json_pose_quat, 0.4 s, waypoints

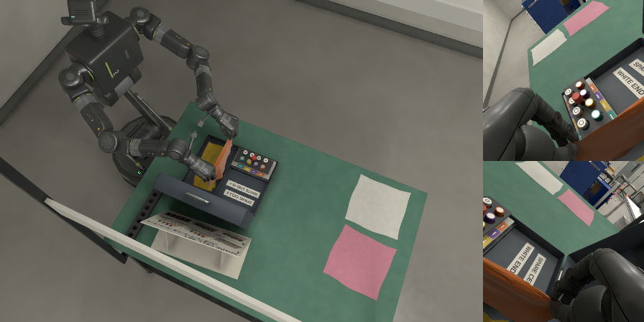R 717 -167 976, 10 2 -99, 98 19 11, 0, tips 17 39 124, 25 52 126, 6 51 125, -11 43 56, -22 42 51. L 675 51 975, 11 -2 -99, -98 -18 -10, 0, tips 17 -35 124, 25 -48 125, 7 -47 125, -10 -43 56, -22 -42 51. Base. Camera 1263 -658 2564, -27 36 -90, 81 58 -1
{"right": {"position": [0.717, -0.167, 0.976], "rotation": [0.032, 0.637, 0.769, 0.042], "gripper": 0.000, "thumb": [0.017, 0.039, 0.124], "index": [0.025, 0.052, 0.126], "middle": [0.006, 0.051, 0.125], "ring": [-0.011, 0.043, 0.056], "little": [-0.022, 0.042, 0.051]}, "left": {"position": [0.675, 0.051, 0.975], "rotation": [0.027, -0.768, 0.638, -0.049], "gripper": 0.000, "thumb": [0.017, -0.035, 0.124], "index": [0.025, -0.048, 0.125], "middle": [0.007, -0.047, 0.125], "ring": [-0.010, -0.043, 0.056], "little": [-0.022, -0.042, 0.051]}, "base": [0.000, 0.000, 0.000]}

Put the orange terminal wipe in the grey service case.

{"right": {"position": [0.726, -0.166, 0.957], "rotation": [0.038, 0.636, 0.769, 0.045], "thumb": [0.016, 0.049, 0.121], "index": [0.022, 0.046, 0.123], "middle": [0.006, 0.048, 0.123], "ring": [-0.011, 0.043, 0.055]}, "left": {"position": [0.684, 0.053, 0.957], "rotation": [0.030, -0.768, 0.638, -0.054], "thumb": [0.016, -0.046, 0.121], "index": [0.022, -0.042, 0.123], "middle": [0.006, -0.042, 0.123], "ring": [-0.011, -0.043, 0.056], "little": [-0.021, -0.041, 0.052]}}
